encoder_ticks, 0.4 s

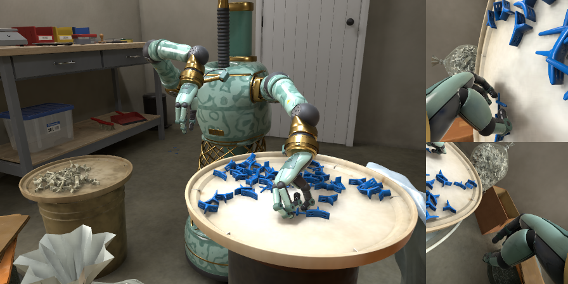R joints 127 -4 75 78 93 75 -99, 431 66 706, 0 0 -100, 100 0 0, 12, tips 12 22 105, 13 56 105, 5 36 62. L joints 108 15 -36 36 -116 38 90, 588 390 611, 22 43 -87, -89 45 0, 14, tips 14 -20 90, 14 -58 92, 5 -36 62. Torso joints 321. Camera 1131 481 930, -85 -42 -31, -43 90 -2
3497,2005,2903,2930,3109,2903,922,12,12,22,105,13,56,105,5,36,62,3274,2218,1642,2460,724,2479,3072,14,14,-20,90,14,-58,92,5,-36,62,321

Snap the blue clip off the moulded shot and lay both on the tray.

3497,2005,2902,2930,3108,2903,922,11,12,22,105,13,56,105,5,36,62,3279,2214,1643,2471,726,2475,3067,5,15,-25,90,15,-49,92,5,-36,62,321
